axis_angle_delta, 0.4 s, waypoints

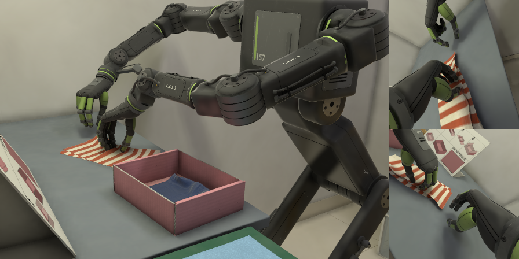R 441 -387 44, 16 17 -97, 87 45 23, 28, tips 15 25 124, 24 68 126, 6 68 125, -10 40 66, -21 39 60. L 432 -232 15, 12 2 -99, -45 89 -4, 20, tips 15 -31 123, 21 -65 125, 4 -66 125, -12 -61 122, -28 -63 109. Base. Camera 888 835 438, -53 -79 -31, -84 54 3

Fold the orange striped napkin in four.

right position: 2.9 -0.2 2.8; rotation: -0.20 0.14 0.97 17.0; gripper: 2.9; thumb: 0.0 0.0 0.0; index: 0.0 0.1 0.0; middle: 0.0 0.0 0.0; ring: 0.0 0.0 0.0; little: 0.0 0.0 0.0
left position: 0.0 0.2 -0.4; rotation: 0.91 0.37 0.18 0.4; gripper: 2.4; thumb: 0.0 0.3 0.1; index: 0.0 0.0 0.0; middle: 0.0 -0.1 0.0; ring: 0.0 0.0 0.0; little: 0.0 -0.1 0.0
base: 0.0 0.0 0.0
